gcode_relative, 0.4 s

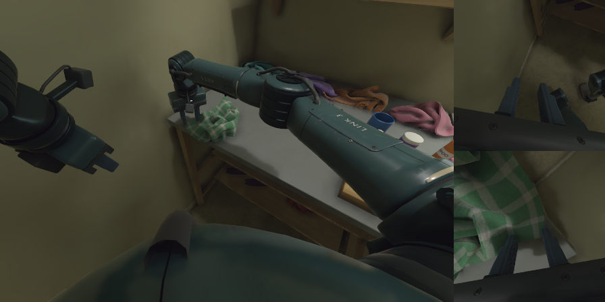R 638 -12 821, 17 3 -98, -22 97 0, 38. L 366 164 959, 34 -1 -94, -61 -76 -21, 28. Base. Head -14 48. Camera 105 -19 1225, 64 -16 -75, -24 -97 0

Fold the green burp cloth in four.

T1 G91 G1 X-0.2 Y-0.9 Z-3.1 A-0.5 B0.1 C0.0 S37.9
